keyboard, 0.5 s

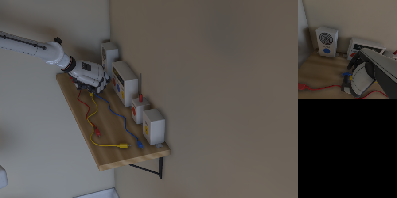R -221 1039 1786, -1 93 37, 100 -3 10, 12, tips 24 43 154, 25 91 156, 9 62 105, -14 57 94, -30 55 85. Base. Camera 1050, 1 52 85, 100 -1 0

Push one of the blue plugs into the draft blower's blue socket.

> a1 f14 q1 x1
